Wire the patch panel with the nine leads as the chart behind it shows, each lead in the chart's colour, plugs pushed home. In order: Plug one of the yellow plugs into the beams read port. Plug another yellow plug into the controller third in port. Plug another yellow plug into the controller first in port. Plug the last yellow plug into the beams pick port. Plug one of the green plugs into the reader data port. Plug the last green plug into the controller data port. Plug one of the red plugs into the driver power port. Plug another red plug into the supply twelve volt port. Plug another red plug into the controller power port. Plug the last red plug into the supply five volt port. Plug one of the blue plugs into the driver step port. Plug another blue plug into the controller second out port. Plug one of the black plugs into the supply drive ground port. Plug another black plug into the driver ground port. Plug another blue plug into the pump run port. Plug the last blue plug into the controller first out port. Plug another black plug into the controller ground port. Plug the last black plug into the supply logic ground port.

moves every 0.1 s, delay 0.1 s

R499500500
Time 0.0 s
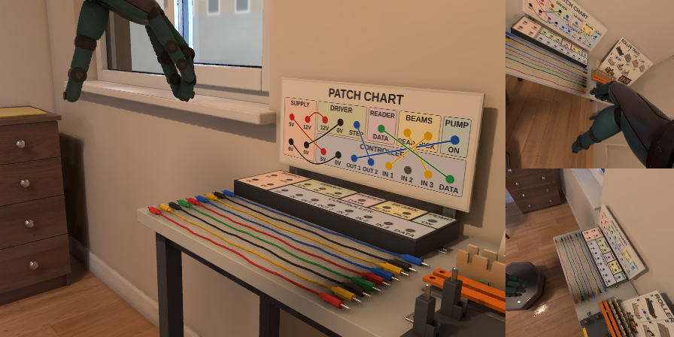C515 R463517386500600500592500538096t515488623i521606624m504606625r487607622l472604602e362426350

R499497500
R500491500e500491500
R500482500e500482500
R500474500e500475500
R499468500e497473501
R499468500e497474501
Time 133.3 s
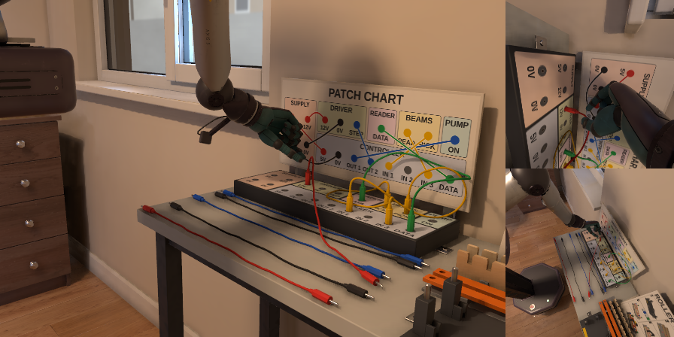C515 R523561507572564473534501594006t515533624i515563626m507545568r490541561l478540554e477447458

R509469452500509507500l501500504e496461466
R512478446500510507500m500500502r500500502l501500502e498468465
R513485442500510506500r500500502
R513491441500511506500t500500501m500500502
R512496440499511505500r500499501
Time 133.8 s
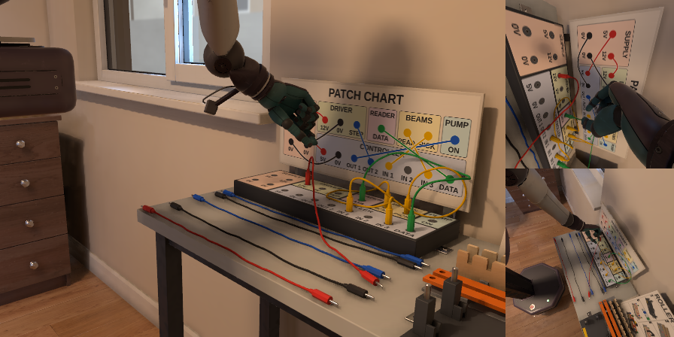C515 R527550485560571464547505588006t515533624i516562625m506545572r490541565l479539559e476430443

R512500440499511504500m500499501r500499501e504491473
R512503440499511502500m500499501e506496474
R511507440499512501500e508500475
R511509441499512500500m500500501e509504478
R510512442499512500500m500500501e511507478
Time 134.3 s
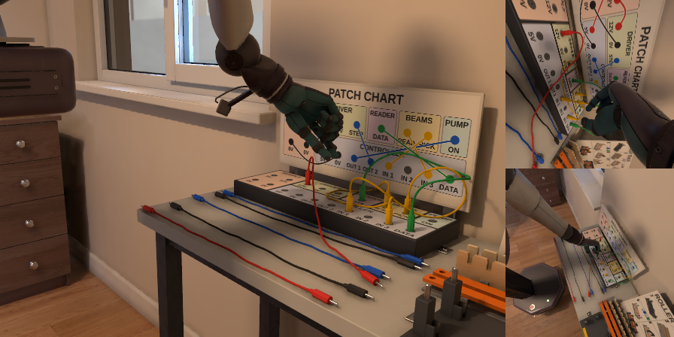C515 R533551458550573453561509579005t515533625i516562625m506544574r490540566l479539559e478426431

R509515443499513499500
R509517443499514498500
R509520445499515497500
R509523446499515497500
R508527450500516496500e520530485
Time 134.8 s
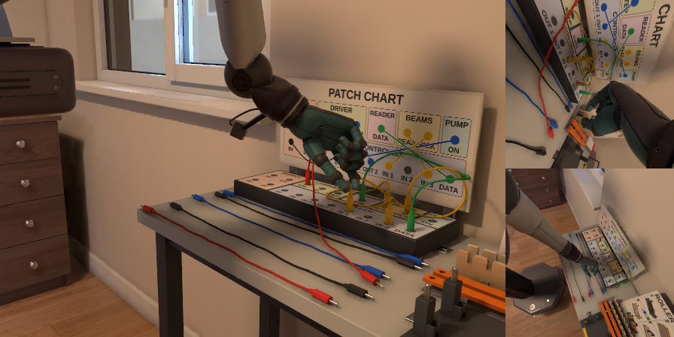C515 R537558433540571443576508564005t515533625i516562625m506544574r490540566l479539559e483431422

R507531454500516495500e521535486
R506535462500516494500e521541491
R504538470500514494500e520545496
R502536481500510495500
R501531490500506497500
